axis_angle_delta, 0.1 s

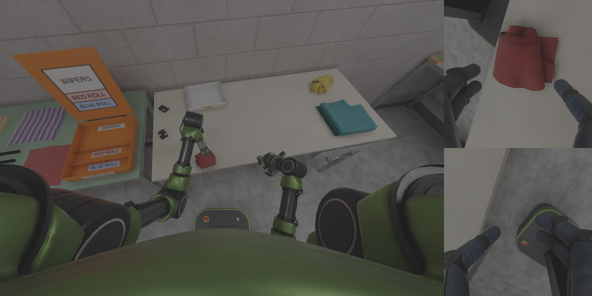R 382 -231 882, 14 2 -99, -75 -65 -12, 43, tips 0 -30 145, 12 29 147, -12 29 147. L 486 113 898, -33 -19 -93, 80 47 -38, 92, tips 0 55 146, 12 -54 147, -12 -54 147. Base. Head 0 62. Camera 97 0 1645, 47 0 -88, 0 -100 0

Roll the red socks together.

right position: 0.0 0.0 0.0; gripper: 4.2; thumb: 0.0 0.0 0.0; index: 0.0 -0.1 0.0; middle: 0.0 -0.1 -0.1
left position: -0.9 -0.4 0.1; rotation: 0.49 -0.87 -0.05 10.3; gripper: 9.2; thumb: 0.0 0.0 0.0; index: 0.0 0.0 0.0; middle: 0.0 0.0 0.0
base: 0.0 0.0 0.0
